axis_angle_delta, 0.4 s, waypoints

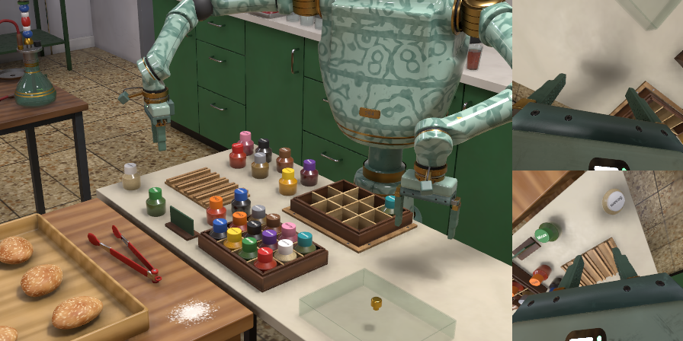R 431 -492 148, -2 1 -100, -64 -77 0, 54. L 484 275 119, 0 0 -100, 0 -100 0, 110. Base. Camera 1941 694 916, -79 -46 -41, -50 86 0

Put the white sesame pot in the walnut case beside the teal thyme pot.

right position: 1.7 -7.9 -3.3; rotation: -0.75 -0.57 -0.34 0.4; gripper: 5.3
left position: 0.0 0.0 0.0
base: 0.0 0.0 0.0
